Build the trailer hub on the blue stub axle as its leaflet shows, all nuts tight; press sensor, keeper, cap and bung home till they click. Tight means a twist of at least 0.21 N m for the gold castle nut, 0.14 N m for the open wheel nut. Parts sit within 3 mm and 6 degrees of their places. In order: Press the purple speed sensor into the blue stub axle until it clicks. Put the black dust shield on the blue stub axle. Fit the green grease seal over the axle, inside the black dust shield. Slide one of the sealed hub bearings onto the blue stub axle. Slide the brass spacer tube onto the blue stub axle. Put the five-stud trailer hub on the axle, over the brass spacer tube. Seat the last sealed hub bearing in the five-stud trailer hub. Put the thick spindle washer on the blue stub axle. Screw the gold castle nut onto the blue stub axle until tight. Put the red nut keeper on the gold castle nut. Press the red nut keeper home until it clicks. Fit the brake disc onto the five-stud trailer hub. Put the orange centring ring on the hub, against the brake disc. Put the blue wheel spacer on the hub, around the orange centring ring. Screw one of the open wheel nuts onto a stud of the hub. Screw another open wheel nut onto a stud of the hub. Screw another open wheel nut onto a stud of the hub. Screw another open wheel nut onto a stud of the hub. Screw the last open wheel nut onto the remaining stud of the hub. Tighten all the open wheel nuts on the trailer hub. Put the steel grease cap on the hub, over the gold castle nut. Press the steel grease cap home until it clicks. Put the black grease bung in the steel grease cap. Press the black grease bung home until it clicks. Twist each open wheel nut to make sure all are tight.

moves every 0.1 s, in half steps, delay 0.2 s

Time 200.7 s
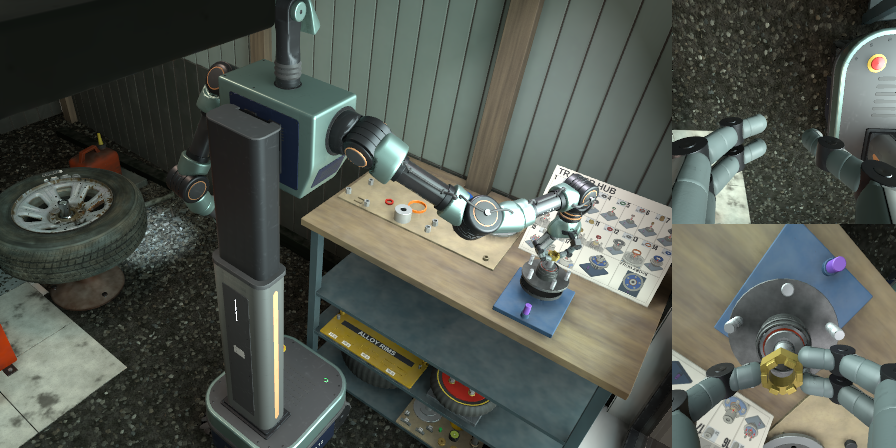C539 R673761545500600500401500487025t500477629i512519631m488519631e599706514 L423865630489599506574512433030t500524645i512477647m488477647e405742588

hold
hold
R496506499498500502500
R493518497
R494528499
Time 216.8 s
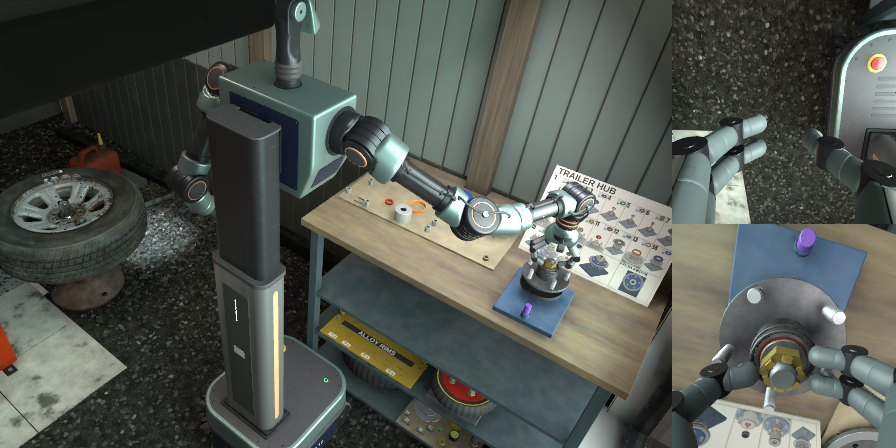C539 R673767545499600500405499532037t500473629i512526631m488526630e599708516 L423865630489599506574512433030t500524645i512477647m488477647e405742588

R498496500500464500500t500503500i500495500m500495500
Rt500497500i500495500m500495500
R496498501500504500500t500499500i500499500m500499500
R498498498500520500500t500503498i500497498m500498499
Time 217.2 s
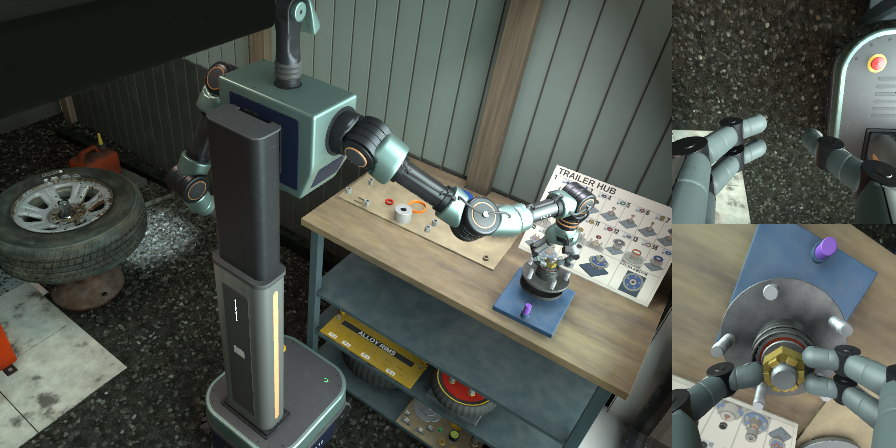C539 R673767545500600501400500509027t500477629i512521631m488522630e599708516 L423865630489599506574512433030t500524645i512477647m488477647e405742588

R500498498500556500500t500508496i500495497m500495497
R498498500500592500500t500508496i500494497m500494497
R498496500500612500500t500506498i500494498m500494498
R498496500500616500500
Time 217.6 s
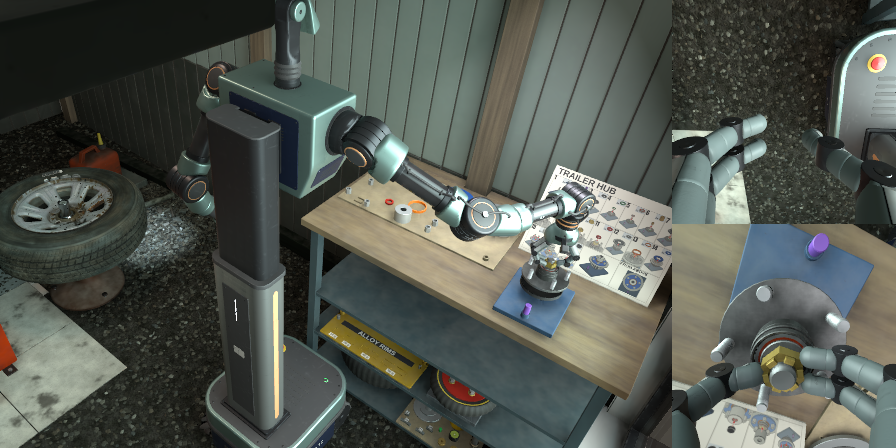C539 R673767545500600501404500526026t500477629i512520630m488520630e599708516 L423865630489599506574512433030t500524645i512477647m488477647e405742588

R498496498500614500500t500507498i500494498m500493497
R498498498500614500500i500493497m500492497
R498498498498616500500t500508497
R496498499498614500500
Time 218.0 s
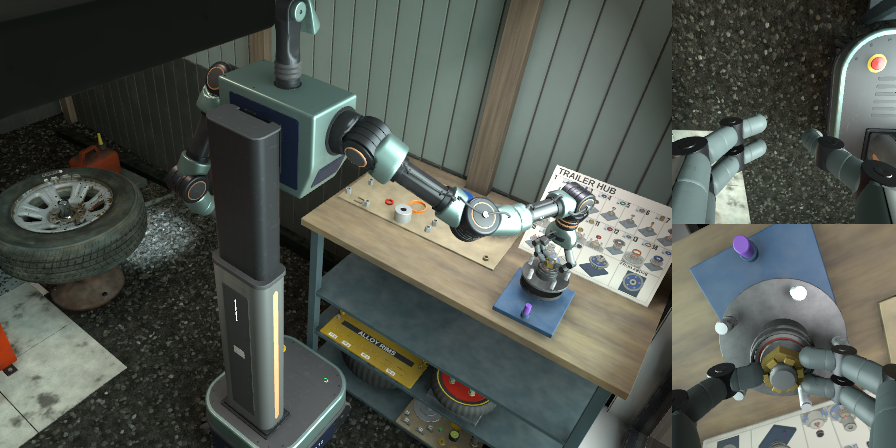C539 R673767545500600501453499588025t500478629i512519630m488520630e599708515 L423865630489599506574512433030t500524645i512477647m488477647e405742588

R496498499500614500500
R496498499500616500500
R496498499500616500500
R496498499500618500500
